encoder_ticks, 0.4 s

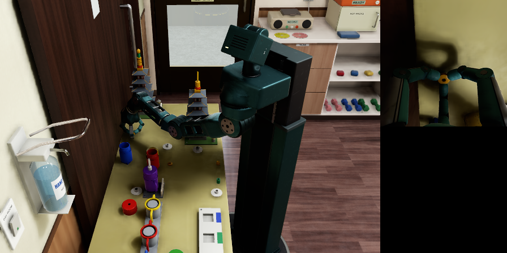R joints 79 54 52 14 -69 159, 221 -609 728, 0 0 -100, -51 86 0, 17, tips 0 -17 135, 15 8 135, -15 9 135. Torso joints 456. Base. Camera 837 769 1808, -48 -67 -57, -81 59 -1
2948,2664,2641,2202,1268,3862,17,0,-17,135,15,8,135,-15,9,135,456,0,0,2048

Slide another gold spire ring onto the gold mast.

2948,2663,2637,2203,1273,3861,3,0,-13,133,8,4,131,-8,5,131,497,0,0,2048
